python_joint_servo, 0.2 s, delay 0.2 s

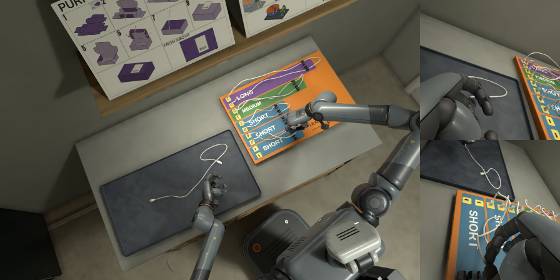R joints 98 100 -119 120 122 -36 -31, 457 -312 88, -20 3 -98, 65 75 -11, 0, tips 17 37 108, 24 51 110, 6 45 64, -14 43 56. L joints 23 74 -56 127 43 -16 95, 485 79 84, -12 -84 -53, -98 2 19, 10, tips 17 -28 107, 26 -64 109, 6 -44 75, -13 -40 67. Torso joints 649. Base. Camera 286 218 1508, 25 -14 -96, -63 -77 -5
right.servo_j([1.704, 1.752, -2.072, 2.102, 2.133, -0.637, -0.548])
right.gripper.move(0.000)
right.move_thumb(0.017, 0.037, 0.108)
right.move_index(0.024, 0.051, 0.110)
right.move_middle(0.006, 0.045, 0.064)
right.move_ring(-0.014, 0.043, 0.056)
left.servo_j([0.399, 1.296, -0.980, 2.224, 0.752, -0.284, 1.664])
left.gripper.move(0.010)
left.move_thumb(0.017, -0.028, 0.107)
left.move_index(0.026, -0.064, 0.109)
left.move_middle(0.006, -0.044, 0.075)
left.move_ring(-0.013, -0.040, 0.067)
torso.move(0.649)
base.move(0.000, 0.000, 0.000)

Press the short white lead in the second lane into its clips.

right.servo_j([1.559, 1.644, -1.930, 1.819, 2.441, -0.730, -1.160])
right.move_thumb(0.018, 0.046, 0.104)
right.move_index(0.023, 0.043, 0.104)
right.move_ring(-0.013, 0.042, 0.057)
left.servo_j([0.398, 1.297, -0.979, 2.225, 0.752, -0.283, 1.664])
left.move_index(0.026, -0.065, 0.109)
left.move_middle(0.006, -0.044, 0.074)
left.move_ring(-0.013, -0.040, 0.066)
